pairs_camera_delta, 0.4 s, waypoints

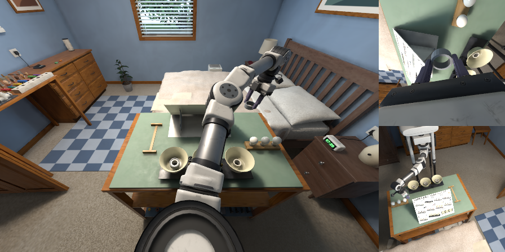R 318 -117 656, -19 75 63, 42 64 -64, 49. Base. Head 0 45. Camera 658, 0 -71 -71

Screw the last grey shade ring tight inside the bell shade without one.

position x=-37 y=+63 z=-83 rotation rx=-0.7 ry=-24.5 rz=-24.0 grip=-10 | base forward=+0 left=+0 turn_left=+0.0
